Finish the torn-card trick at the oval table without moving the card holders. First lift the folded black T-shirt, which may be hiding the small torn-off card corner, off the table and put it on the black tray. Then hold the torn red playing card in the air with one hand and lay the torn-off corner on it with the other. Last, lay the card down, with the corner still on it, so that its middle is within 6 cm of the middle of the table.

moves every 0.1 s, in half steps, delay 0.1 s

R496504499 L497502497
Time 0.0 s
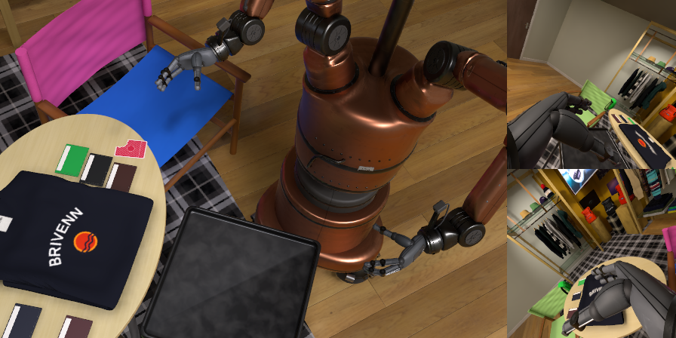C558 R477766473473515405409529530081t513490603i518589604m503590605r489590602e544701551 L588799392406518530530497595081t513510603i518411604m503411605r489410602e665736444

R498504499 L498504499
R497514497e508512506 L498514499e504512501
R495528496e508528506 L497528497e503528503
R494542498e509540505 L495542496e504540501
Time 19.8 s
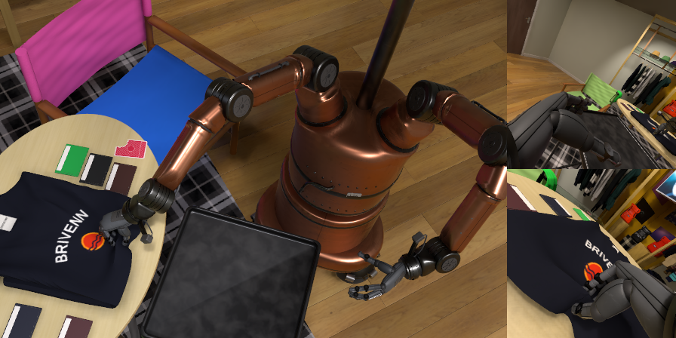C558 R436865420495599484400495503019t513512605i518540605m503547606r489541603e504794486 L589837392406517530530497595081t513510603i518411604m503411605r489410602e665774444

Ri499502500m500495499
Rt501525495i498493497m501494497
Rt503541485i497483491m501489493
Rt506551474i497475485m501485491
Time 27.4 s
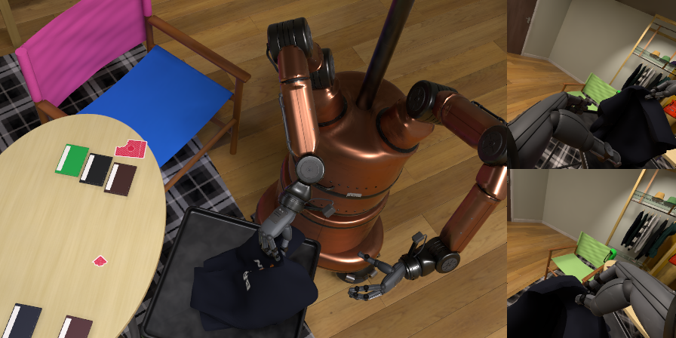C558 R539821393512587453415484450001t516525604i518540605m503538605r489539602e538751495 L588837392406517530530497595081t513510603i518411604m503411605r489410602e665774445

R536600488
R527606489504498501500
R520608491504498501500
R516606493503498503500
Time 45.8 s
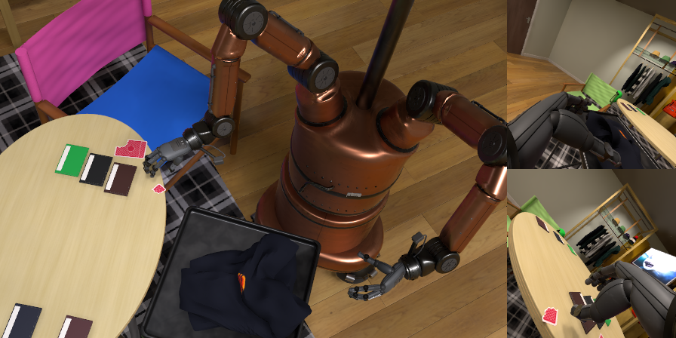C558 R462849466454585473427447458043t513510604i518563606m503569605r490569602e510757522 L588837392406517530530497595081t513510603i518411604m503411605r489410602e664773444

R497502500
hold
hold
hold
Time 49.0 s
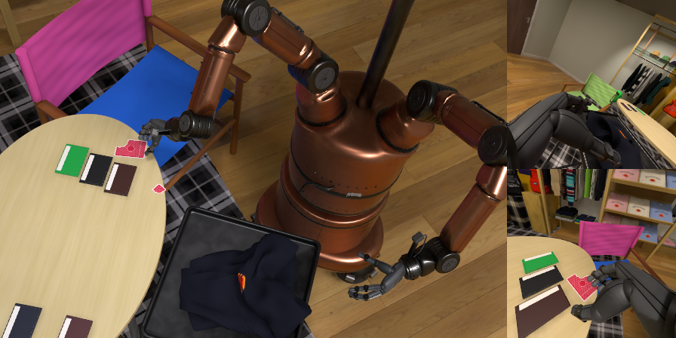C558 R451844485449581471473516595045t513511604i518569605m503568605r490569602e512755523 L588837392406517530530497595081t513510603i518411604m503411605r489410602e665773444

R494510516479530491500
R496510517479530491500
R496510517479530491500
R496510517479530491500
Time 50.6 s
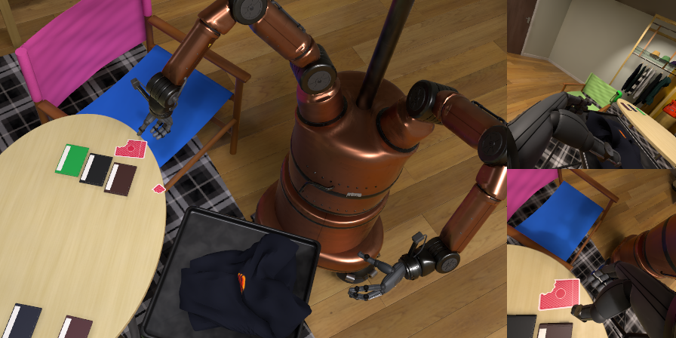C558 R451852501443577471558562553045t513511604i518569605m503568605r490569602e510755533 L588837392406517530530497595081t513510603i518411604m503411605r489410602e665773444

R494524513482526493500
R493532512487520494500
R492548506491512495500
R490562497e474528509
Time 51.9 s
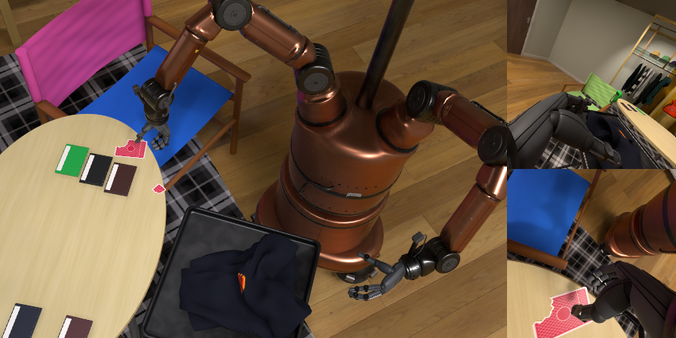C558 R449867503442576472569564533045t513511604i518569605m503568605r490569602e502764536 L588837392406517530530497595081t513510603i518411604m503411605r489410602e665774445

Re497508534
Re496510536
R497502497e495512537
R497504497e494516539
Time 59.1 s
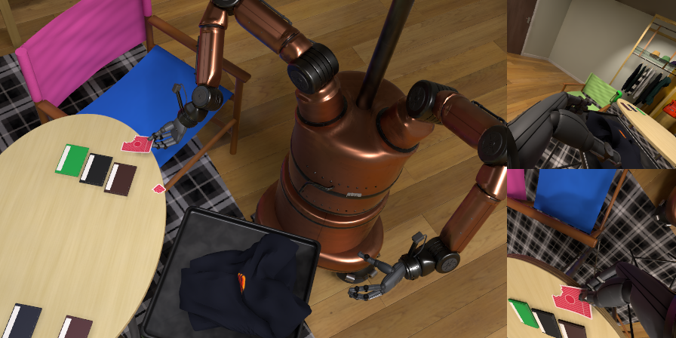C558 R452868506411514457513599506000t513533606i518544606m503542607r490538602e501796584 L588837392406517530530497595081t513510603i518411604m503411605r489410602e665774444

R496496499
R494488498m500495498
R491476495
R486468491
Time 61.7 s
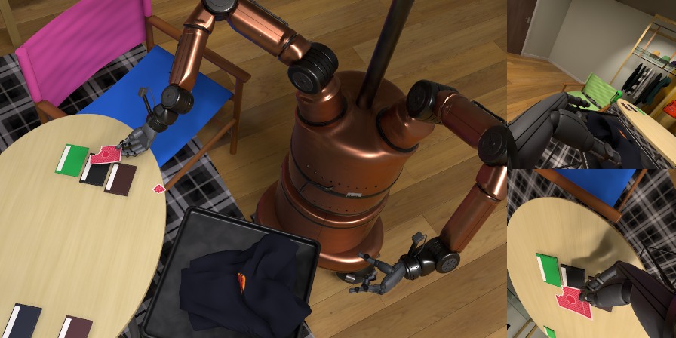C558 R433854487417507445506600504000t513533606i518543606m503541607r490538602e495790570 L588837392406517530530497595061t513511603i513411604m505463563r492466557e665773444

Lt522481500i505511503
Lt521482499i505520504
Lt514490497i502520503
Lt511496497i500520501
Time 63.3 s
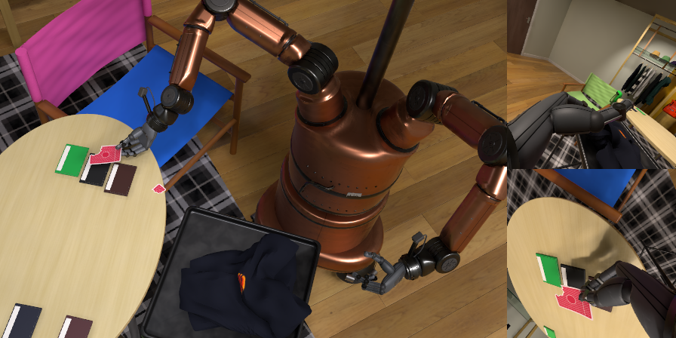C558 R433854487417507445506600504000t513533606i518543606m503541607r490538602e495790570 L588837392406517530530497595015t574485584i518452605m505463563r492466556e664774444

Lt507497492
Lt507496492
Lt507496492
Lt507496491
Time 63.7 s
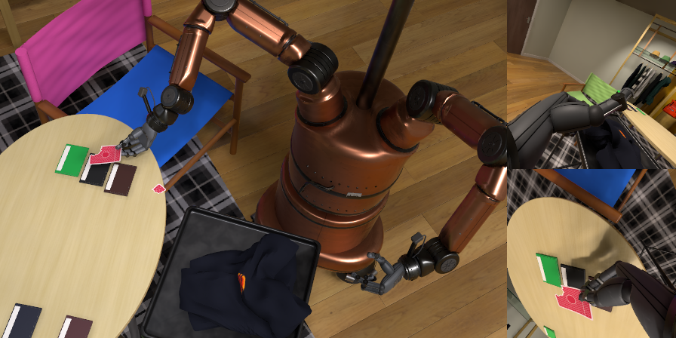C558 R433854487417507445506600504000t513533606i518543606m503541607r490538602e495790570 L588837392406517530530497595011t583481574i518452605m505463563r492466556e664774444

L490504502500502497500t507495489
L473508511499508492500t507494487
L447514523499518486500t506493487
L422518537495526478500t505493486
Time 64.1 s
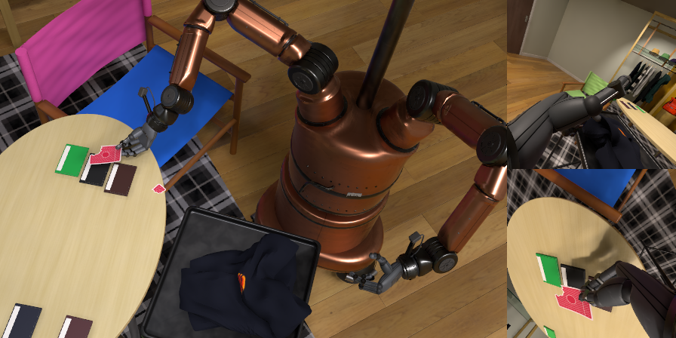C558 R433854487417507445506600504000t513533606i518543606m503541607r490538602e495790570 L584838394408521534534496594004t592475561i518452605m505463562r492466556e661773444

L404524550490530468500t504493486e453490500
L392528561485534462500t503494488e443488502
L385528566478536458500e427484507
L380526566468536455500e418480515
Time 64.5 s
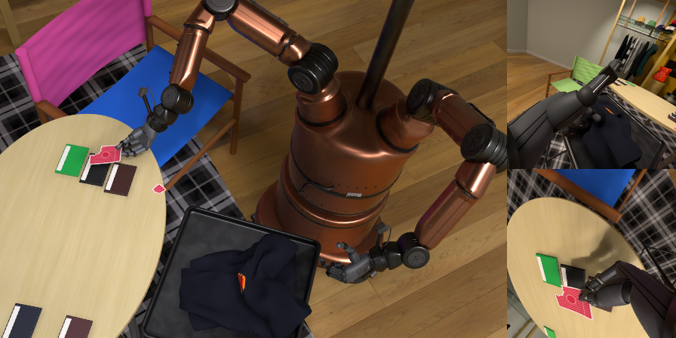C558 R433854487417507445506600504000t513533606i518543606m503541607r490538602e495790570 L567843405424541550552493585000t596467546i518452605m505463562r492466556e651772443

L375520565458536457500e411478522
L373506561447532464500e409478531
L372490557441528471500e414476540
L368474559436526480500e419478547
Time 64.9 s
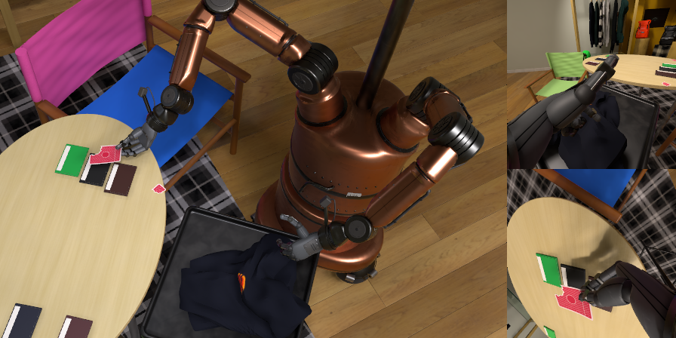C558 R433854487417507445506600504000t513533606i518543606m503541607r490538602e495790570 L542848419455576547571499571000t597466542i518452605m505463562r492466556e631768448

L365456562433524493500
L366444570436522504500
L373436577444520511500e444482555
L388432578450518516500e455484551
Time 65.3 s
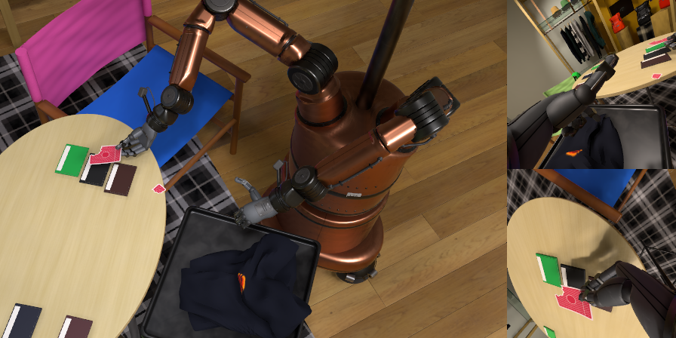C558 R433854487417507445506600504000t513533606i518543606m503541607r490538602e495790570 L514840432466593512582524552000t597466542i518452605m505463562r492466556e612765459

L409438575461516519500e470486542
L429448566470514517500
L449462551478510513500
L471480528489506507500
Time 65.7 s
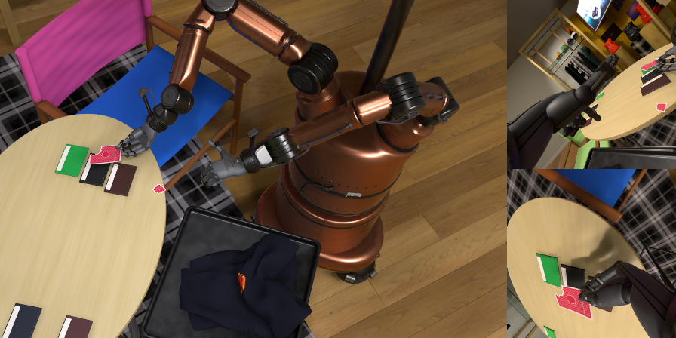C558 R433854487417507445506600504000t513533606i518543606m503541607r490538602e495790570 L494826448454588488583547530000t597466542i518452605m505463562r492466556e602762470

L488496508497502503500
L496502499
hold
hold
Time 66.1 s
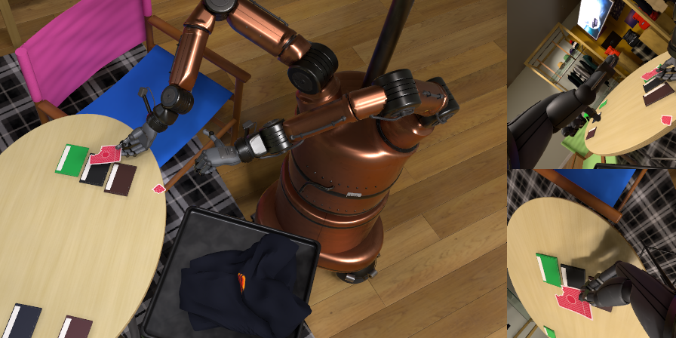C558 R433854487417507445506600504000t513533606i518543606m503541607r490538602e495790570 L490823452451586485582552526000t597466542i518452605m505463562r492466556e600763472

L485520506500502500500
L470540517499504502500
L457558527497504503500
L447568532497506503500
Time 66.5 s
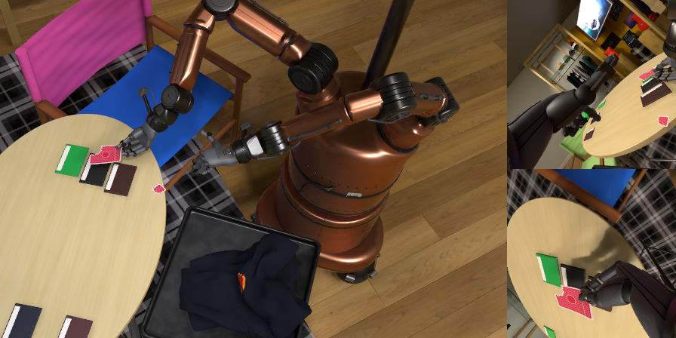C558 R433854487417507445506600504000t513533606i518543606m503541607r490538602e495790570 L486828455450585485582553524000t597466542i518452605m505463562r492466556e595768471

L444576536496506502500
L442578535496506505500
L444576526496506505500
L447572516
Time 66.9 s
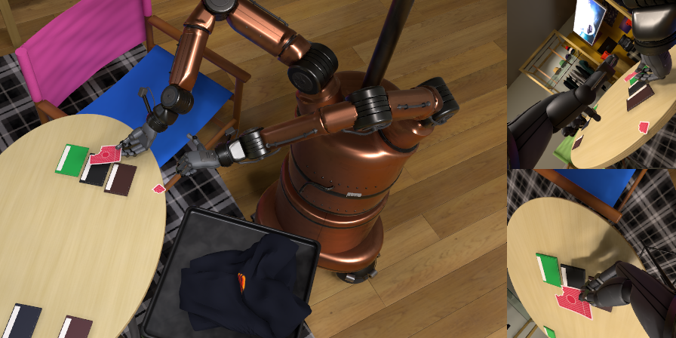C558 R433854487417507445506600504000t513533606i518543606m503541607r490538602e495790570 L476842462447584485581555519000t597466542i518452605m505463562r492466556e586780472

L451568506
L456564497500502500500
L465550492
L475534492
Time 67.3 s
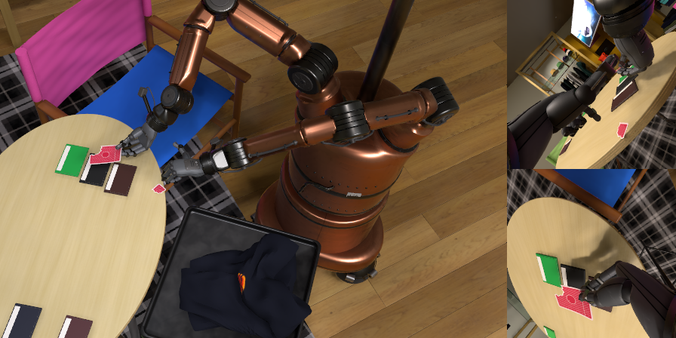C558 R433854487417507445506600504000t513533606i518543606m503541607r490538602e495790570 L465858463446583485581556517000t597466542i518452605m505463562r492466556e577799475

L486518498
hold
hold
L497502497
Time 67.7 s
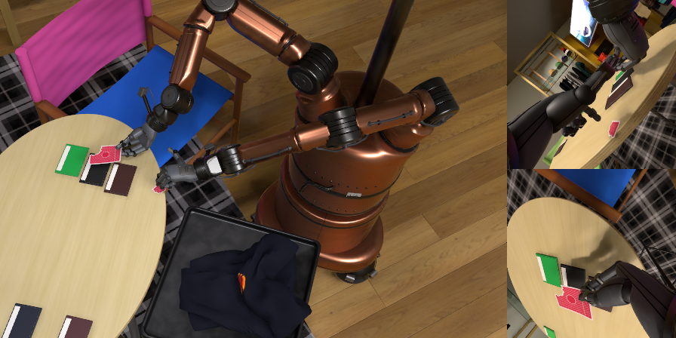C558 R433854487417507445506600504000t513533606i518543606m503541607r490538602e495790570 L463860463446583485581556517000t597466542i518452605m505463562r492466556e576802475

hold
hold
L494504498
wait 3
L493514499498500509500
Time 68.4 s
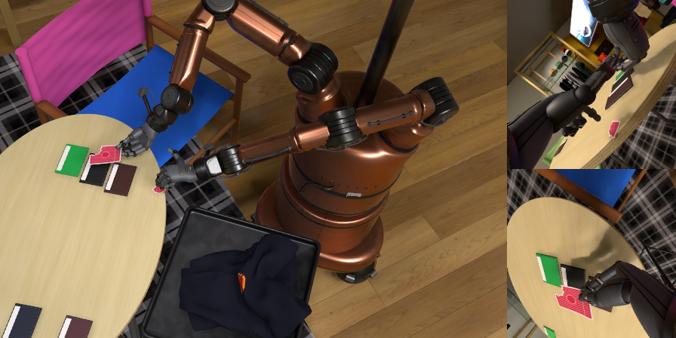C558 R433854487417507445506600504000t513533606i518543606m503541607r490538602e495790570 L463860463446583485581556517000t597466542i518452605m505463562r492466556e576802475

L492524501495498519500
L490528502494498523500
L489524504495500522500
L493516502498500514500
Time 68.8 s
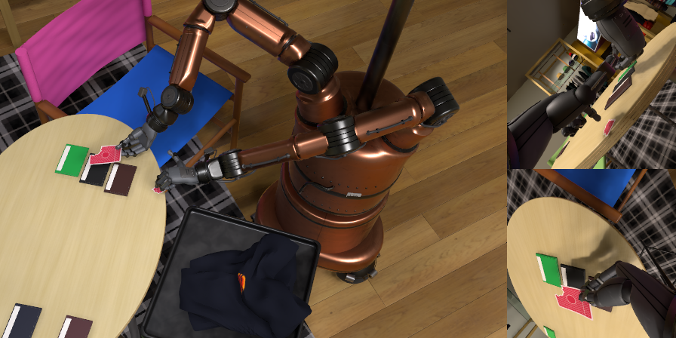C558 R433854487417507445506600504000t513533606i518543606m503541607r490538602e495790570 L462864463436575482573566515000t597466542i518452605m505463562r492466556e576812473

hold
L496504499
hold
hold
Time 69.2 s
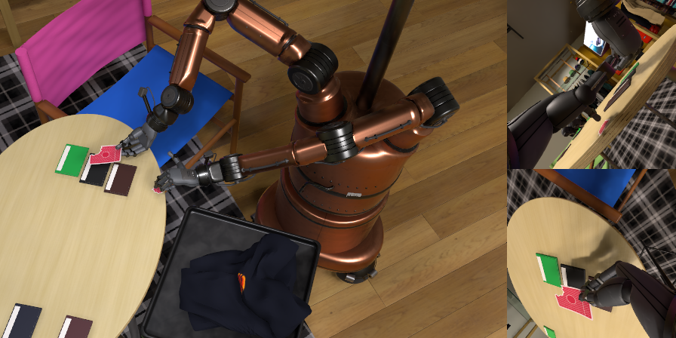C558 R433854487417507445506600504000t513533606i518543606m503541607r490538602e495790570 L461865464433572482570570515000t597466542i518452605m505463562r492466556e576814472

L497508497
L497512497
L496514499
L496514499500502500500
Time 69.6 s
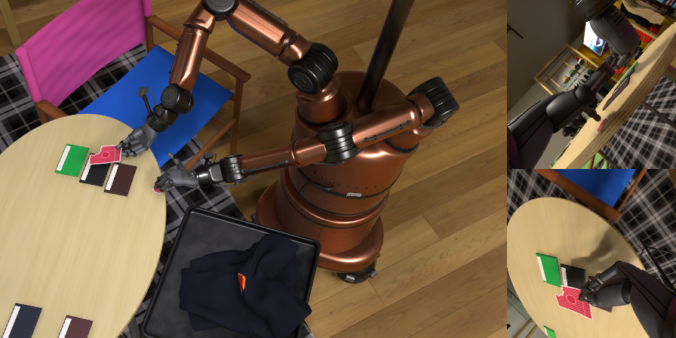C558 R433854487417507445506600504000t513533606i518543606m503541607r490538602e495790570 L462867464433572482570570515000t597466542i518452605m505463562r492466556e576815473

L496514499
L497516497
L496504499
hold
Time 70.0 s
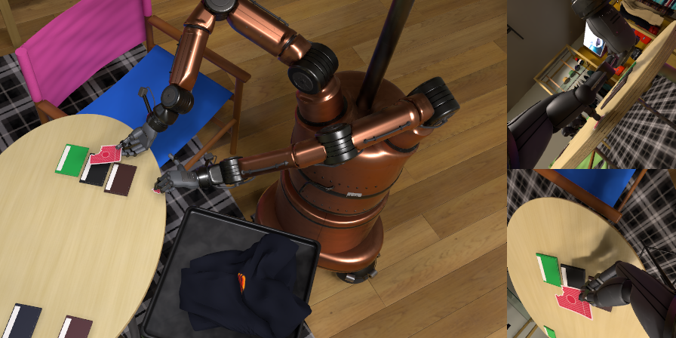C558 R433854488417507445506600504000t513533606i518543606m503541607r490538602e495790570 L462868464432571482570570515000t597466542i518451606m505463562r492466556e576816472

Li500502500
L497504497i500501500
hold
hold
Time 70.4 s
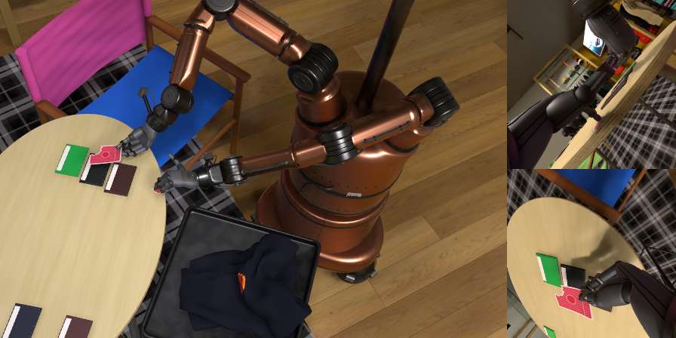C558 R433854487417507445506600504000t513533606i518543606m503541607r490538602e495790570 L462868464432572482570570515000t597466542i518452606m505463562r492466556e576816472

L496508499
L496510499
L498510499
L501510498i500502499
L503510500500500497500i500504498
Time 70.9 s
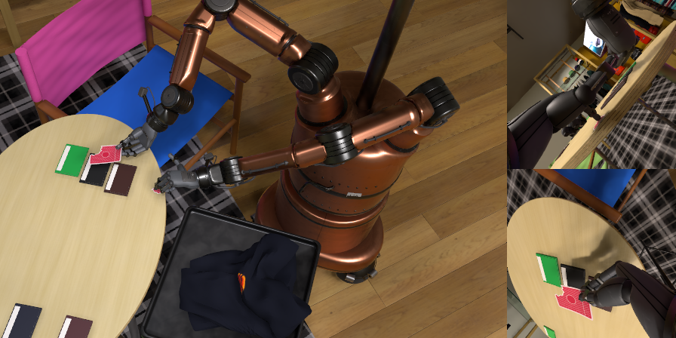C558 R433854487417507445506600504000t513533606i518543606m503541607r490538602e495790570 L462868464432571482570570515000t597466542i518450606m505463562r492466556e576816472

L503508500i500506497
Li499509496
Li499511496
Li499512497
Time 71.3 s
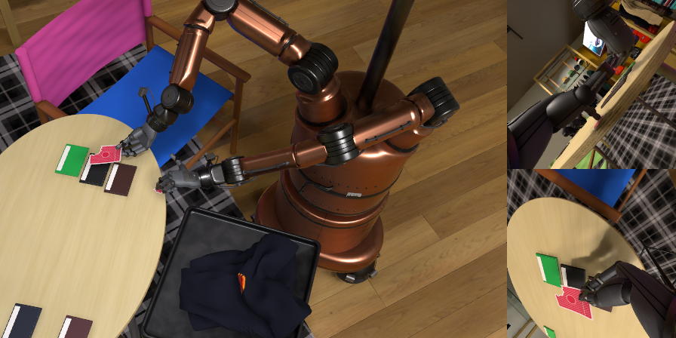C558 R433854488417507445506600504000t513533606i518543606m503541607r490538602e495790570 L463868464433572482570570515000t597466542i518451605m505463562r492466556e577815471

Li499509499
Lt497507511i497500500
L502512501t486518533i496495500
L504512501t466525548i496495500
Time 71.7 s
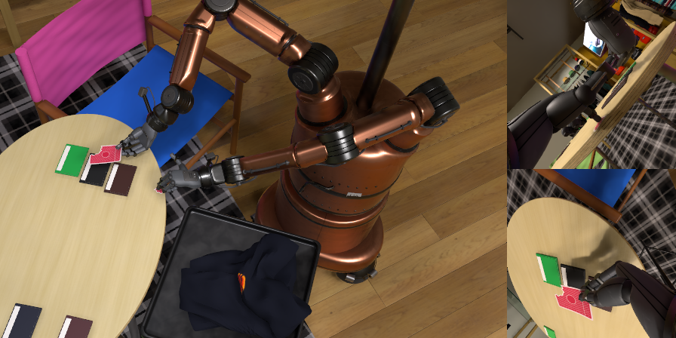C558 R433854488417507445506600504000t513533606i518543606m503541607r490538602e495790570 L463867464433572482570570515000t597467544i517453606m505463562r492466556e577814471

L506508499t444523548
L508504499t427514533
L507504501t444507516
L506504499t468501504
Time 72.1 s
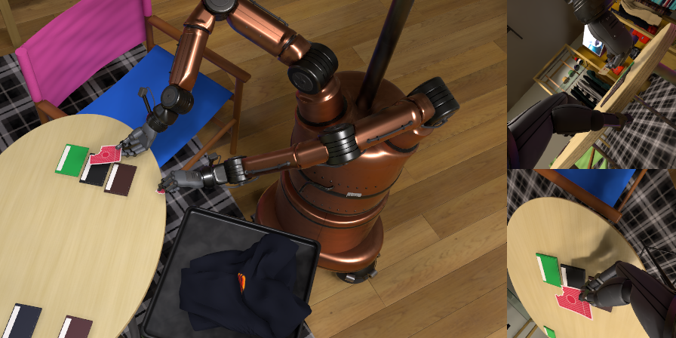C558 R433854487417507445506600504000t513533606i518543606m503541607r490538602e495790570 L465868464433572482571569515027t545495600i513447606m505463562r492466556e577813470

hold
hold
Lt499499500
Lt499497500
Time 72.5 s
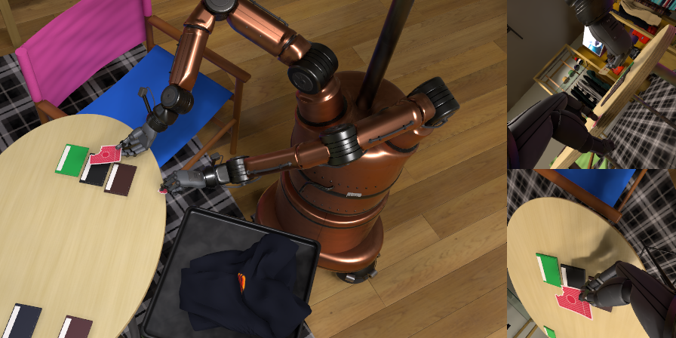C558 R433854487417507445506600504000t513533606i518543606m503541607r490538602e495790570 L466868464433572482571569515028t513495605i513447606m505463562r492466556e578812469

Lt500496500
Lt500495500
Lt500495500
Lt500494500
Lt500494500
Lt500494500
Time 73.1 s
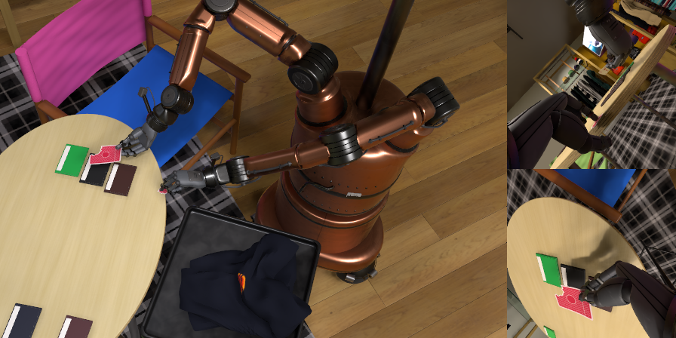C558 R433854487417507445506600504000t513533606i518543606m503541607r490538602e495790570 L466868464433572482571569515021t513488605i513447606m505463563r492466556e578812469

Lt500493500
Lt500494500
Lt500494500
Lt500494500
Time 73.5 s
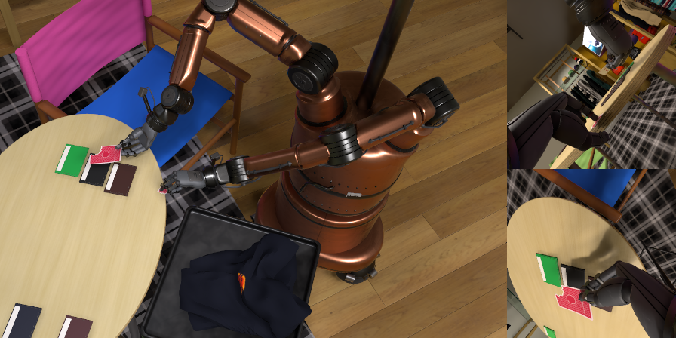C558 R433854487417507445506600504000t513533606i518543606m503541607r490538602e495790570 L466868464433572482571569515014t513482605i513447606m505463562r492466556e578812469

Lt500494500
Lt500494500
Lt500494500
Lt500494500
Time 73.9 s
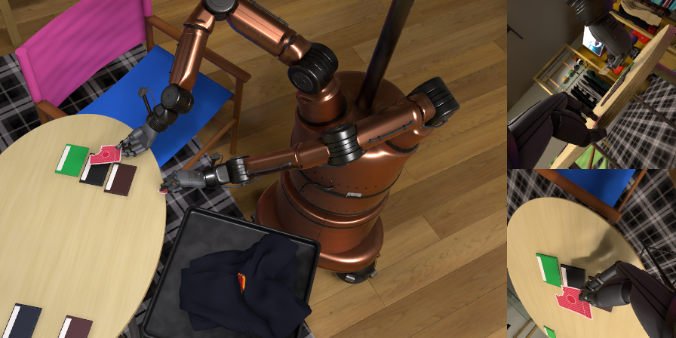C558 R433854487417507445506600504000t513533606i518543606m503541607r490538602e495790570 L466868464433572482571569515008t513475605i513447606m505463562r492466556e578812469

Lt499494500
Lt499494500
Lt500494500
Lt500494500
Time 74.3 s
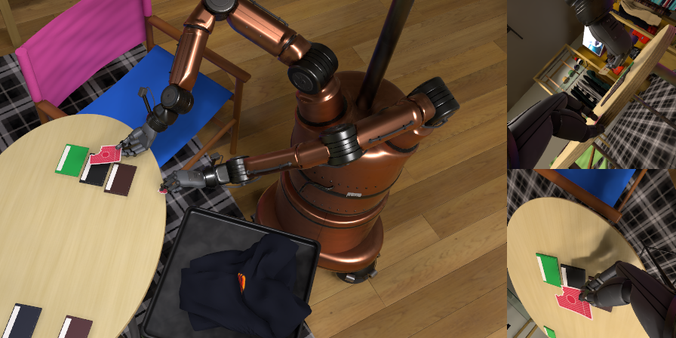C558 R433854487417507445506600504000t513533606i518543606m503541607r490538602e495790570 L466868464433572482571569515001t512469605i513447606m505463563r492466556e578812469

Lt500494499
L496502499t500494499i500503499
L497498500t501494498i501508498m500500499r500500499
L498494499t501493497i502510497m500500497r500500497
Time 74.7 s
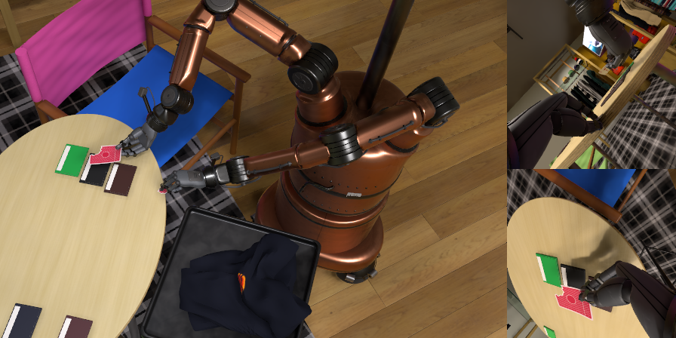C558 R433854487417507445506600504000t513533606i518543606m503541607r490538602e495790570 L466868465433572482571569515000t512462605i513447606m505463562r492466556e578812469

L497490497
L494486498m500500497
L491480498t501493497i501509497m500500497r500500498
L490472497t501491497i501510497r500500498
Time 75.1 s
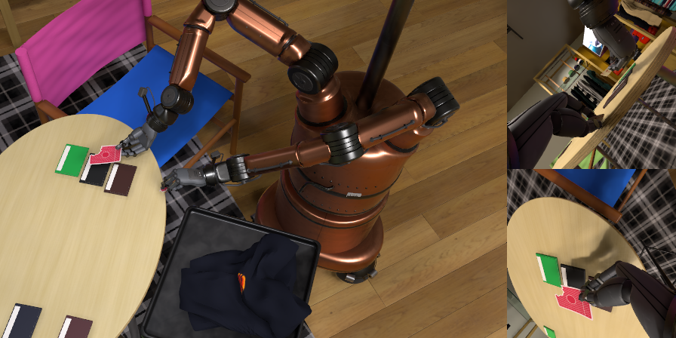C558 R433854487417507445506600504000t513533606i518543606m503541607r490538602e495790570 L466865465433572482571569515000t513462604i514450605m505463559r492466553e578809469

L485466496t501490496m500500497r500500498
L480466496i502511497r500500498
L484480497i502511496m500500497r500500498
L491496498t501489496r500500498
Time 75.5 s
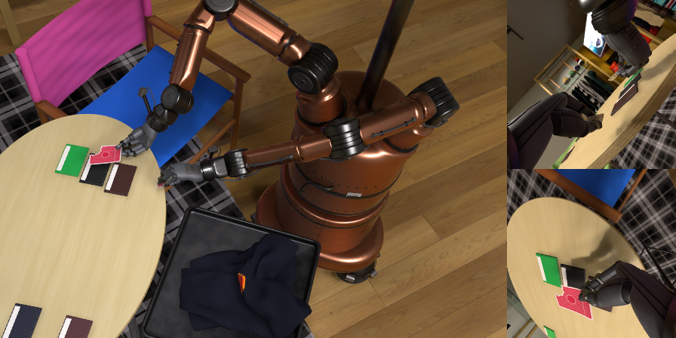C558 R433854487417507445506600504000t513533606i518543606m503541607r490538602e495790570 L464858464433572482571569515000t513462604i513451605m505463556r492466551e578806470

Lm500500498r500499498
Lm500499498
hold
Lr500499499
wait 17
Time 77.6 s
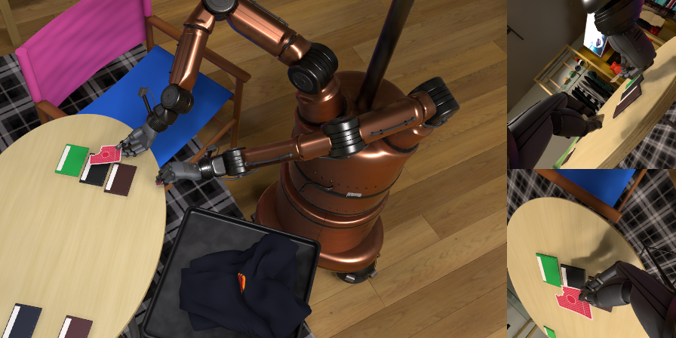C558 R433854487417507445506600504000t513533606i518543606m503541607r490538602e495790570 L463857464433572482571569515000t513462604i513450605m506462553r492464547e578805471

hold
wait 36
L497492495502502494500
L498478490505504488500
R505502494502494501500 L497464487507506485500
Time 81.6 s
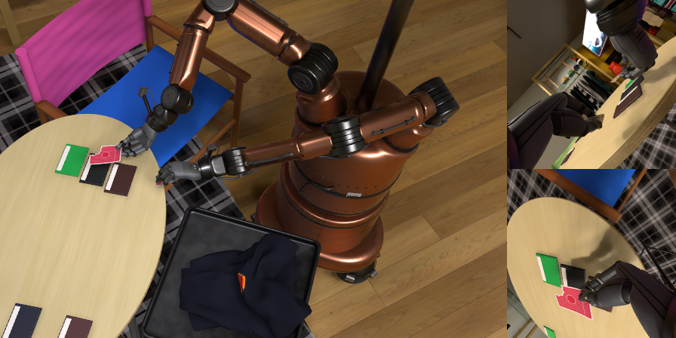C558 R433854487417507445506600504000t513533606i518543606m503541607r490538602e495790570 L463855463436575484574566515000t513462604i513450605m506462553r492464547e578802470

R516502487500488503500 L497456485508508481500
R527500481502482504500 L497452485509510476500
R535498474502476504500 L497452485509510476500
R540498471503472505500 L496454483511508478500
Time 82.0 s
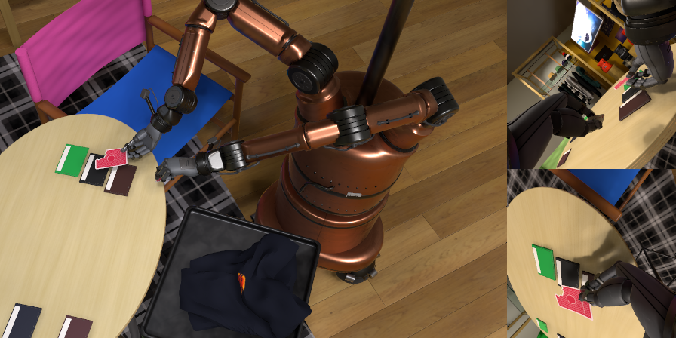C558 R439853483425506435502600506000t513533606i518543606m503541607r490538602e496789571 L464845461447585493584553513000t513462604i513451605m506462553r492464547e579793473

R540500471502470507500 L494458485511508478500
R540500471502470507500 L489478491507506485500
R540498471503472505500 L485502493
R538498470503472505500 L482516493500500497500
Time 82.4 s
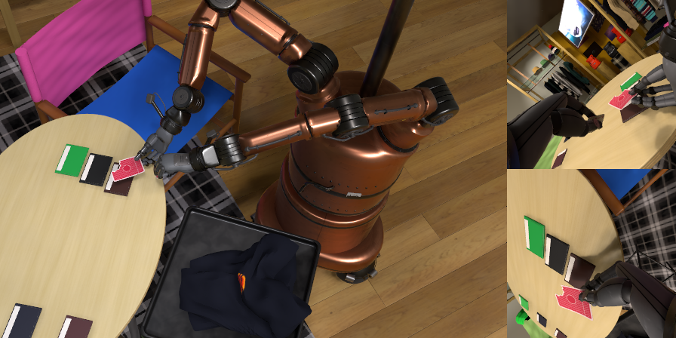C558 R449852477440504420496600508000t513533606i518543606m503541607r490538602e497787572 L463840459457590500589543512000t513462604i513451605m506462553r492464547e577794477

R540498471501470506500 L483518496
R539498472501472506500 L486516498
R537498471503474505500 L488510495
R529500475502478504500 L491506495
